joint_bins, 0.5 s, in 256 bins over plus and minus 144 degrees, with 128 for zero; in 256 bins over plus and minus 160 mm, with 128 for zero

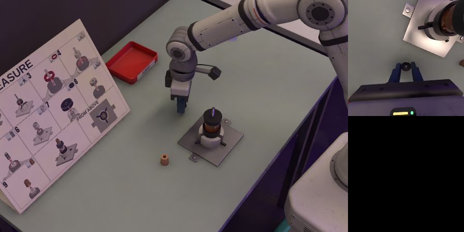R joints -22 26 105 0 49 -12, 535 196 37, 0 0 -100, -57 82 0, 27. Torso joints 415. Base. Camera -106 903 1108, 45 -47 -76, -72 -69 0

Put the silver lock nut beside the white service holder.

128 129 129 128 126 130 36 128 128 128 128
